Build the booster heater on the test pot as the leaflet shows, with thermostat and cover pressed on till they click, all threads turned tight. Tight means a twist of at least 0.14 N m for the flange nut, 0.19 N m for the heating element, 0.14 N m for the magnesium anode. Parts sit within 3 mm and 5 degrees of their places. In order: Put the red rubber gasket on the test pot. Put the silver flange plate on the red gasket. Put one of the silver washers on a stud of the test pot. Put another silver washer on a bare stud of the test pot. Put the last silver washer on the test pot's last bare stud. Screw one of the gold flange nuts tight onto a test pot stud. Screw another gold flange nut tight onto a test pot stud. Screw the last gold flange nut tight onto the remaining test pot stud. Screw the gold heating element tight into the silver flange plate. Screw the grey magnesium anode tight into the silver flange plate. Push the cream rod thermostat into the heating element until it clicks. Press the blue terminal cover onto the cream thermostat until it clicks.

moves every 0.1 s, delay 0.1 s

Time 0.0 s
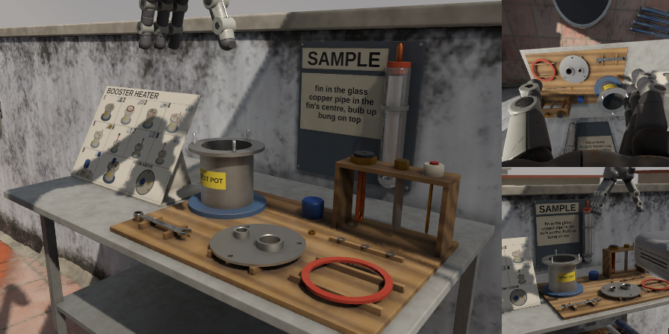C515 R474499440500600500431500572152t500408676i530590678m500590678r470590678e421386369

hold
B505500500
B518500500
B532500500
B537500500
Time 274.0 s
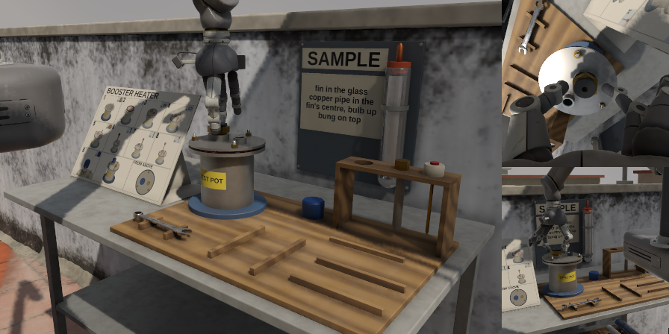C515 R480545513501600498509502600060t500457676i530625656m500541678r470625657e445422439

hold
R500501500
hold
hold
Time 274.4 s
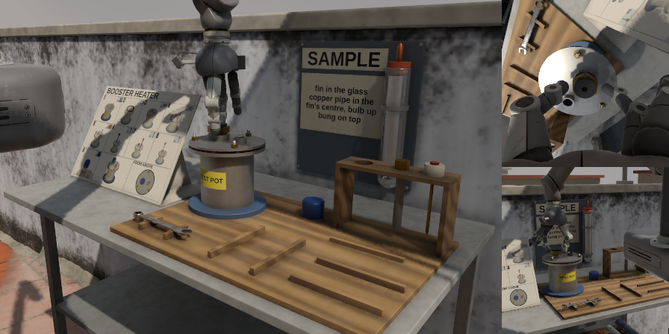C515 R480545513501600498509502600060t500457676i530625656m500541678r470625657e445422439

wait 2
R500499500500501499500t500508500m500491500
R501500499t500512500m500487500
R500500499500501500500t500512500m500487500
R500500500500502500500t500503499i500499501m500496499
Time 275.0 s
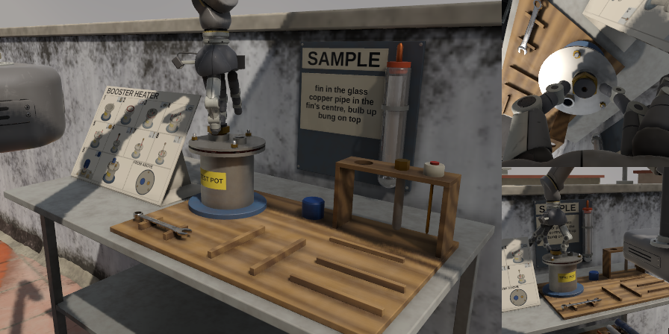C515 R480545513502600498511502599044t500465676i530625656m500532679r470625657e445422439

R500500500500503500500t500507498i500495504m500488496r500496504
R500500500500507500500t500514495i500493506m500477491r500493506
R500500500500525499500t500519494i500493506m500471489r500493506
R500499499501544499500i500492506r500492506
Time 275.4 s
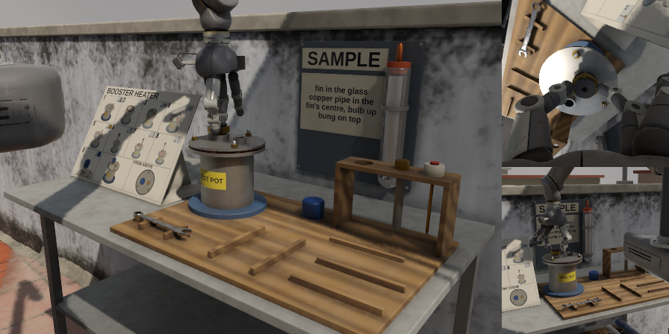C515 R480546513501600497522502598040t500466675i530620661m500530678r470620661e443423440

R500499499501552498500t500519495i500492506m500471490r500492506e480502507
R501499500501554498500i500492506r500492506
R501499500501554498500i500492505r500492505
R501499499501553498500t500519494i500492505r500492505
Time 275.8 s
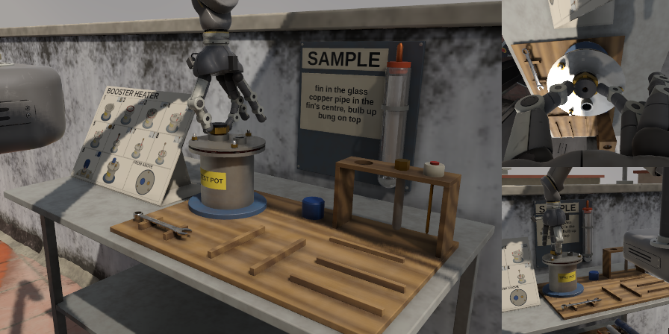C515 R480546513502600497585500552039t500467675i530611668m500530678r470611668e435424444

R501499499501553498500i500492505r500493504
R500499499501553498500i500492505r500493504
R500499499501553498500
R501500499501553498500i500497501m500470489r500495502
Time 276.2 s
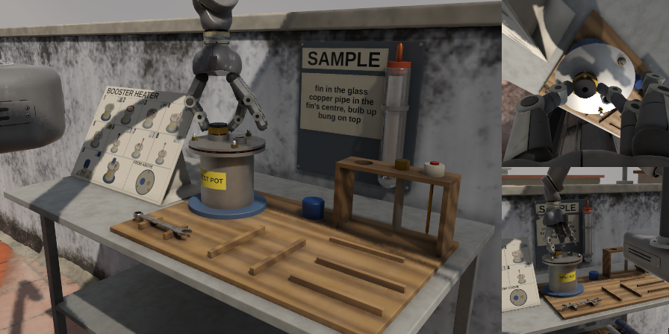C515 R480546513501600497596498473039t500467675i530601674m500530678r470602673e428427447

R501499499500554497500
R501499499500554497500i500499500r500496501
R501500499500553498500i500497501r500496502e477513509
R500500499501553498500
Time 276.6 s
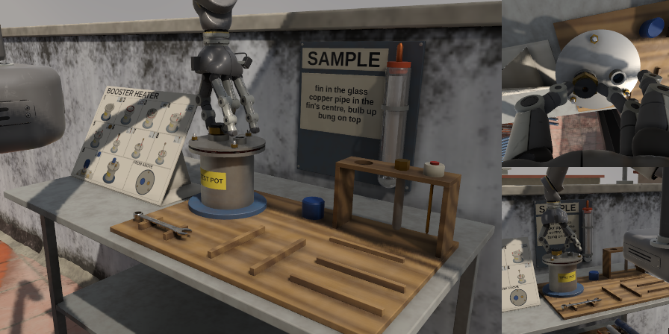C515 R480546513501600498545497411039t500467675i530598675m500530678r470596675e419431450

R500500499500553498500
R500499499500553498500
R500500499500553498500
R500500499500553498500
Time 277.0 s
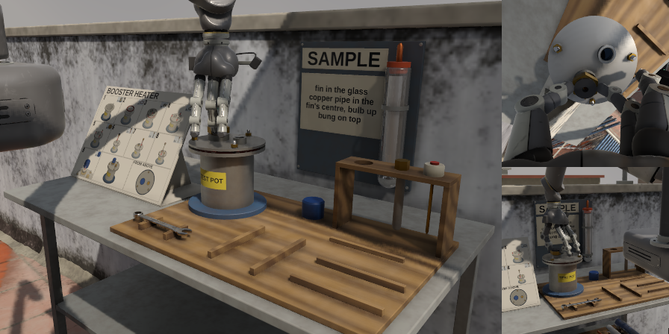C515 R480546513502600498465499406039t500467675i530596676m500530678r470594677e411438454

R500500499500554499500
R500499499500550499500
R500499499500530499500
R500499499500510499500
